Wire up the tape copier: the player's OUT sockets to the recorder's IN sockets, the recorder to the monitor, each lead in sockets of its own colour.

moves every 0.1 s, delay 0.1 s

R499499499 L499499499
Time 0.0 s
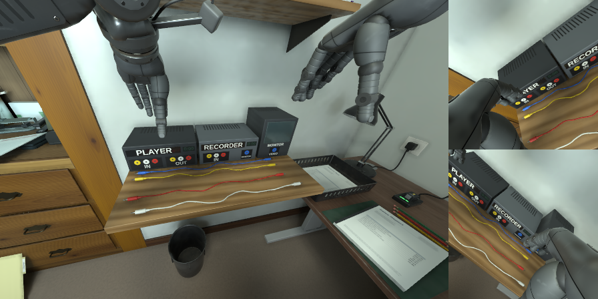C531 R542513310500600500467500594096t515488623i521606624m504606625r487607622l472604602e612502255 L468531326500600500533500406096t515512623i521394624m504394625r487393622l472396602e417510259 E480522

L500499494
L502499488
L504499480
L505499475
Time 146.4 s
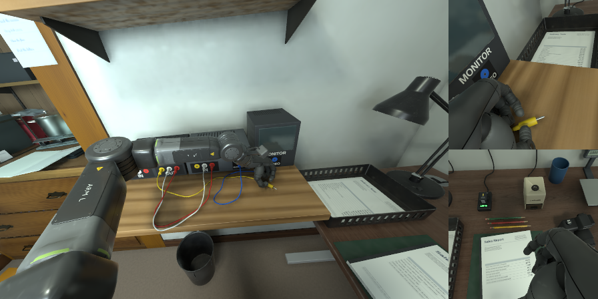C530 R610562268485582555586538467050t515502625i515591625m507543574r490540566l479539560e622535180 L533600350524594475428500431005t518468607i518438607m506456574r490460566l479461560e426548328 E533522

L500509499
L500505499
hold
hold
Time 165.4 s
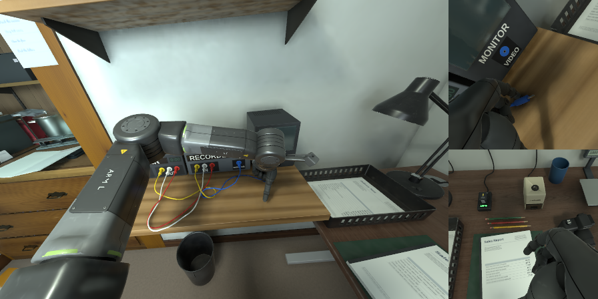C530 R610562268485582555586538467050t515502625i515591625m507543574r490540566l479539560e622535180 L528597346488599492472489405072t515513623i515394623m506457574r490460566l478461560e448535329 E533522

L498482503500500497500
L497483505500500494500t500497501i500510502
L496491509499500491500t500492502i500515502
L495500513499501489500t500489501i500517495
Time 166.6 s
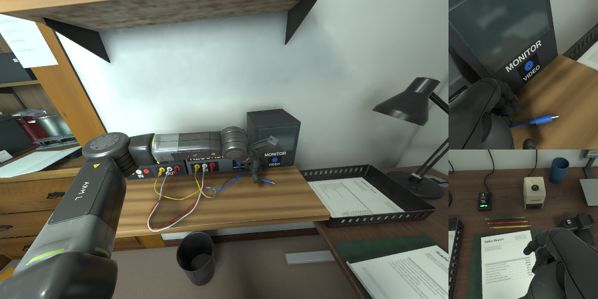C530 R610562268485582555586538467050t515502625i515591625m507543574r490540566l479539560e622535180 L526595359528595489468499405021t516482607i518434608m506457574r490460566l478461560e425546327 E533522

Lt501490499i500503500
Lt501493500
Lt500499500i500502499
Lt500497498i501509497m500500498r500500498l500500498
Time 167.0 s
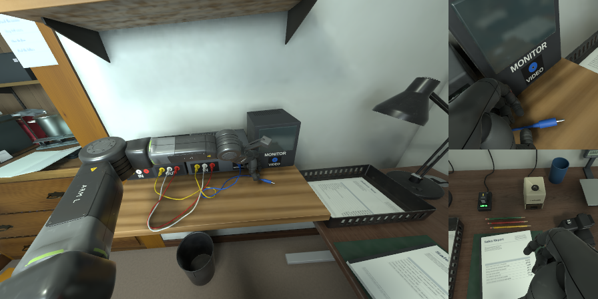C530 R610562268485582555586538467050t515502625i515591625m507543574r490540566l479539560e622535180 L526596360532594489468500405009t517471606i518437608m506457574r490460566l478461560e424547327 E533522

Lt500499500i500501500m500499500r500500501l501500500
Lt500498499i500502500r500500501
L502500498500502499500t500499500i499496501m500500501r500500501l500500501
L505501496500505499500t500499500
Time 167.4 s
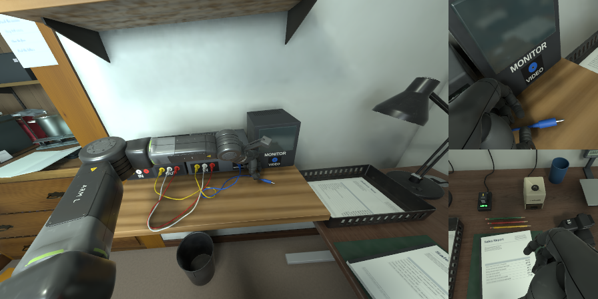C530 R610562268485582555586538467050t515502625i515591625m507543574r490540566l479539560e622535180 L526596360532594489468500405005t517469606i518440607m506456574r490460566l479461559e424547327 E533522

L508503495500508499500
L510504494500510500500
L510505494500510500500e506499502
L510504494500510500500
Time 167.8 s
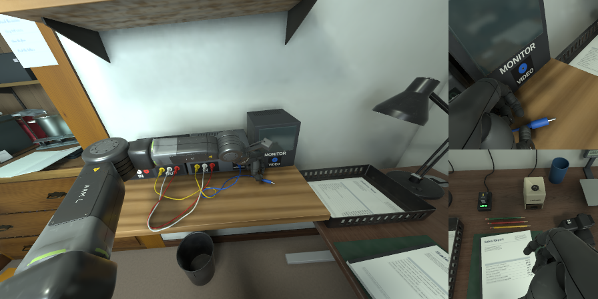C530 R610562268485582555586538467050t515502625i515591625m507543574r490540566l479539560e622535180 L529597358531594485457500410005t517468606i518438608m506457574r490460566l478461560e426548328 E533522

L508507495500508500500
L505511496500506499500
L502513497500503499500
L500511499
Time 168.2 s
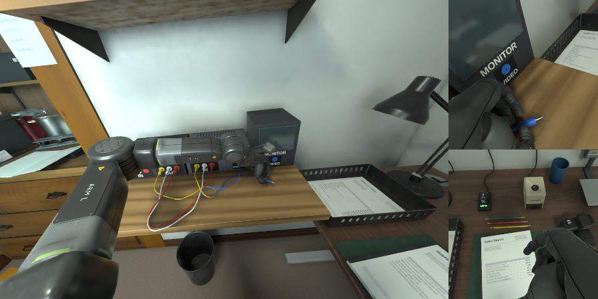C530 R610562268485582555586538467050t515502625i515591625m507543574r490540566l479539560e622535180 L532600356529594482448500414005t517468606i518438608m506457574r490460566l478461560e427548328 E533522

L499507499
hold
hold
Lt500500501
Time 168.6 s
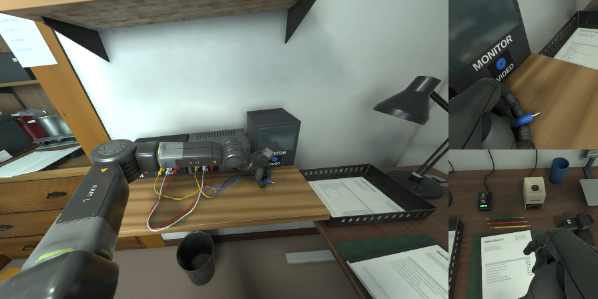C530 R610562268485582555586538467050t515502625i515591625m507543574r490540566l479539560e622535180 L532603356530594482448500415005t517468606i518438608m506457574r490460566l478461560e427550328 E533522

Lt500496501i500505501
hold
Lt500496500i501505500
Lt500502499i500501499
